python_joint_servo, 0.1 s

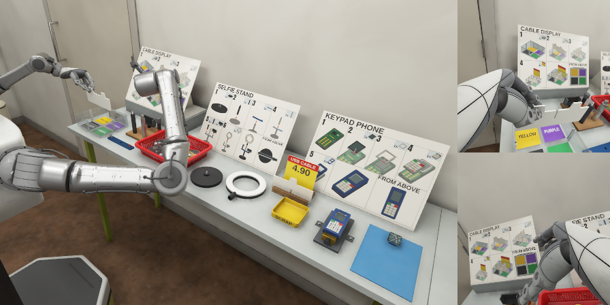R joints 60 63 -10 108 -108 69 -103, 625 -162 292, 30 77 -56, 95 -23 20, 104, tips 9 -10 133, 25 112 135, 7 113 135, -11 113 131. L joints 32 80 -3 109 -84 58 -129, 566 274 181, 13 -69 -71, -99 -8 -10, 0, tips 17 -42 134, 25 -57 135, 7 -57 135, -11 -47 60. Torso joints 535. Base. Camera -152 -1089 705, 70 50 -52, 61 -79 5
right.servo_j([1.040, 1.092, -0.182, 1.884, -1.883, 1.199, -1.799])
right.gripper.move(0.104)
right.move_thumb(0.009, -0.010, 0.133)
right.move_index(0.025, 0.112, 0.135)
right.move_middle(0.007, 0.113, 0.135)
right.move_ring(-0.011, 0.113, 0.131)
left.servo_j([0.563, 1.393, -0.060, 1.905, -1.468, 1.020, -2.258])
left.gripper.move(0.000)
left.move_thumb(0.017, -0.042, 0.134)
left.move_index(0.025, -0.057, 0.135)
left.move_middle(0.007, -0.057, 0.135)
left.move_ring(-0.011, -0.047, 0.060)
torso.move(0.535)
base.move(0.000, 0.000, 0.000)

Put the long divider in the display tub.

left.servo_j([0.460, 1.360, -0.038, 1.936, -1.498, 0.950, -2.273])
left.move_thumb(0.016, -0.055, 0.129)
left.move_index(0.024, -0.050, 0.133)
left.move_middle(0.007, -0.051, 0.132)
left.move_ring(-0.011, -0.046, 0.061)
